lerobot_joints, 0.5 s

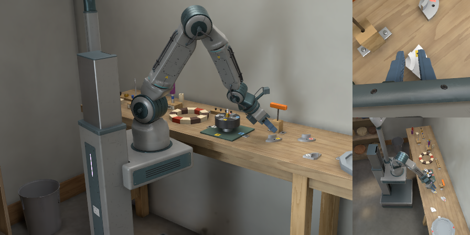R joints 69 28 43 136 30 -23 136, 490 -243 51, 61 -29 -74, -43 -90 0, 22. Torso joints 434. Base. Camera -892 -1448 720, 57 76 -32, 79 -61 -4
{"j1.pos": 68.9, "j2.pos": 27.9, "j3.pos": 43.0, "j4.pos": 135.6, "j5.pos": 30.2, "j6.pos": -22.7, "j7.pos": 136.4, "grip.pos": 20, "t1.pos": 433.9, "forward.pos": 0.0, "left.pos": 0.0, "turn_left.pos": 0.0}

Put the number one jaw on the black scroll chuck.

{"j1.pos": 68.5, "j2.pos": 32.4, "j3.pos": 42.6, "j4.pos": 135.8, "j5.pos": 28.1, "j6.pos": -26.8, "j7.pos": 136.4, "grip.pos": 20, "t1.pos": 433.9, "forward.pos": 0.1, "left.pos": 0.0, "turn_left.pos": 0.0}
